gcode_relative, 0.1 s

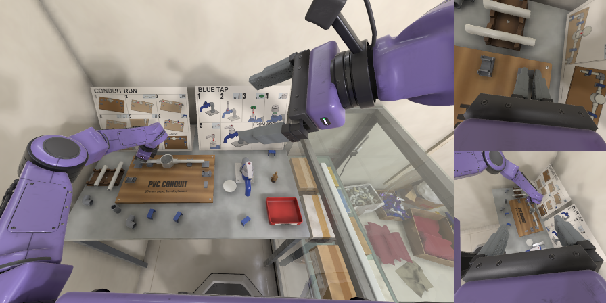R 371 -37 495, 37 73 -58, 91 -17 37, 94. L 603 418 26, -2 61 -79, 100 4 1, 14. Base. Camera 127 2 677, 64 2 -77, 2 -100 0

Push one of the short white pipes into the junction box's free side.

T2 G91 G1 X0.0 Y0.0 Z0.0 A0.0 B0.0 C0.0 S26.9
